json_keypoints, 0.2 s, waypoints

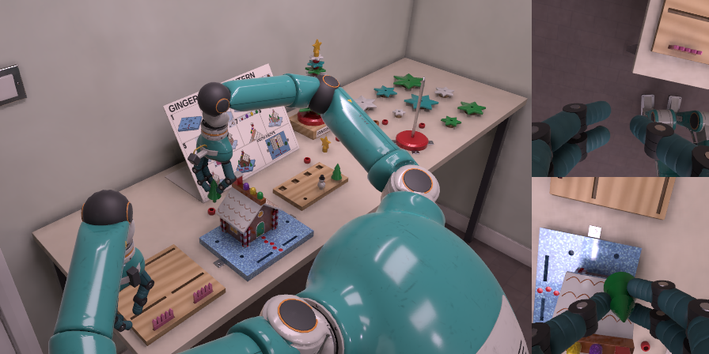R 508 -54 202, 6 1 -100, 99 9 6, 11, tips 0 -15 145, 12 14 146, -12 13 146. L 372 328 204, 1 -1 -100, 0 -100 1, 15, tips 0 16 145, 12 -16 147, -12 -16 147. Base. Camera -187 671 937, 49 -65 -58, -80 -60 0
{"right": {"points": [500.7, -55.1, 322.2, 492.4, -55.2, 201.4, 523.5, -52.3, 203.4], "thumb": [0.0, -15.2, 145.0], "index": [11.5, 13.7, 146.3], "middle": [-11.5, 12.5, 146.4]}, "left": {"points": [369.9, 329.0, 323.8, 371.5, 310.8, 203.9, 371.6, 345.9, 203.7], "thumb": [0.0, 16.5, 145.2], "index": [11.5, -15.8, 146.6], "middle": [-11.5, -15.7, 146.5]}, "base": [0.0, 0.0, 0.000]}

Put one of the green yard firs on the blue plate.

{"right": {"points": [501.2, -55.9, 283.1, 497.9, -54.5, 162.7, 517.8, -52.7, 163.9], "thumb": [0.0, -7.1, 141.8], "index": [11.5, 8.4, 144.3], "middle": [-11.5, 5.4, 143.8]}, "left": {"points": [369.9, 329.1, 323.8, 371.6, 310.7, 204.0, 371.6, 346.1, 203.8], "thumb": [0.0, 16.4, 145.5], "index": [11.5, -15.5, 146.7], "middle": [-11.5, -16.0, 146.7]}, "base": [0.1, 0.0, 0.000]}
